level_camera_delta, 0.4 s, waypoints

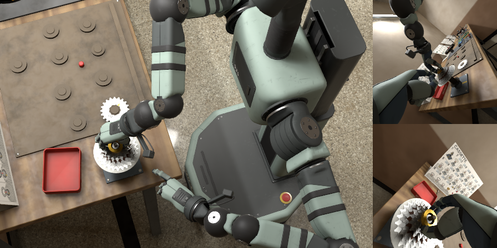R -169 1460 518, 0 100 0, -100 0 -4, 36, tips 13 14 105, 20 63 105, 5 63 105, -8 34 56. L -31 1455 399, -38 88 29, 70 48 -54, 0, tips 27 -65 79, 24 -93 102, 4 -34 54, -8 -32 49. Base. Camera 2453, 1 93 37, 100 -1 0

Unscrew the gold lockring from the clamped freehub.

R500500500500500500482t503533489i498485496m499485494r500500498 L500500500t501499500i500500500m500500500r500500501 B500500500
